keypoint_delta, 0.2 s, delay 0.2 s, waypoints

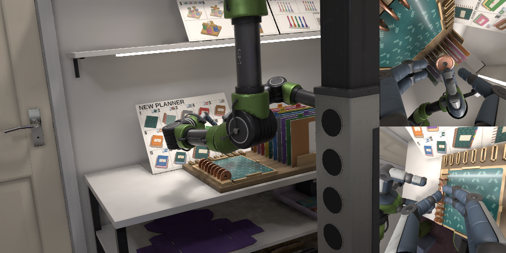R 111 339 1502, -64 75 18, 70 47 53, 0, tips 0 -8 144, 12 8 146, -12 8 146. L 75 347 1485, 69 43 58, -11 -73 68, 55, tips 0 37 135, 12 -35 135, -12 -35 135. Base. Camera 1295, -2 21 98, 100 8 0

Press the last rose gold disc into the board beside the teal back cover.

R500500500t500525485i500477487m500477487 L487492489500497503501504497t500500500i500500500m500500500 B500500500
